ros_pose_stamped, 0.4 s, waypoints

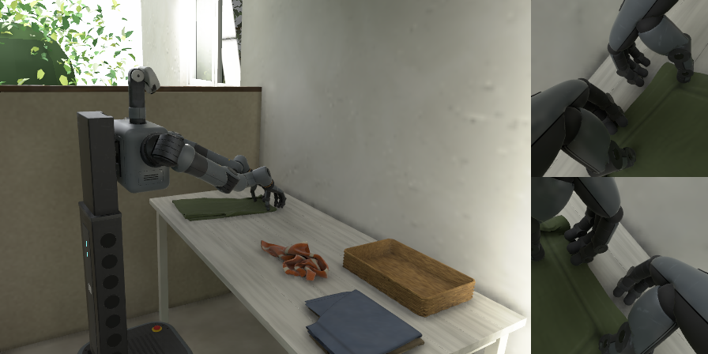R 739 18 821, 3 0 -100, 97 26 3, 52, tips 17 12 123, 27 81 125, 6 81 124, -16 81 121. L 728 125 830, 3 -2 -100, -89 45 -3, 28, tips 17 -24 123, 26 -69 125, 6 -69 124, -15 -69 121. Base. Camera -496 -1658 1548, 56 79 -27, 82 -57 4
right_pose: {position: {x: 0.7391, y: 0.0180, z: 0.8212}, orientation: {x: 0.610, y: 0.792, z: 0.010, w: 0.014}}
right_gripper: {position: 0.0519}
right_thumb: {thumb_x: 0.0169, thumb_y: 0.0122, thumb_z: 0.1231}
right_index: {index_x: 0.0266, index_y: 0.0808, index_z: 0.1247}
right_middle: {middle_x: 0.0056, middle_y: 0.0805, middle_z: 0.1244}
right_ring: {ring_x: -0.0157, ring_y: 0.0812, ring_z: 0.1208}
left_pose: {position: {x: 0.7284, y: 0.1251, z: 0.8300}, orientation: {x: -0.524, y: 0.851, z: -0.016, w: 0.006}}
left_gripper: {position: 0.0282}
left_thumb: {thumb_x: 0.0170, thumb_y: -0.0244, thumb_z: 0.1233}
left_index: {index_x: 0.0255, index_y: -0.0689, index_z: 0.1245}
left_middle: {middle_x: 0.0056, middle_y: -0.0692, middle_z: 0.1242}
left_ring: {ring_x: -0.0146, ring_y: -0.0691, ring_z: 0.1211}
base: {forward: 0.0000, left: 0.0000, turn_left: 0.000}

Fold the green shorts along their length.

right_pose: {position: {x: 0.7393, y: 0.0181, z: 0.8169}, orientation: {x: 0.611, y: 0.792, z: 0.012, w: 0.015}}
right_gripper: {position: 0.0533}
right_thumb: {thumb_x: 0.0185, thumb_y: 0.0109, thumb_z: 0.1231}
right_index: {index_x: 0.0271, index_y: 0.0808, index_z: 0.1249}
right_ring: {ring_x: -0.0156, ring_y: 0.0814, ring_z: 0.1208}
left_pose: {position: {x: 0.7286, y: 0.1260, z: 0.8276}, orientation: {x: -0.524, y: 0.851, z: -0.015, w: 0.005}}
left_gripper: {position: 0.0286}
left_thumb: {thumb_x: 0.0170, thumb_y: -0.0241, thumb_z: 0.1234}
left_index: {index_x: 0.0250, index_y: -0.0694, index_z: 0.1248}
left_middle: {middle_x: 0.0056, middle_y: -0.0693, middle_z: 0.1243}
left_ring: {ring_x: -0.0148, ring_y: -0.0688, ring_z: 0.1212}
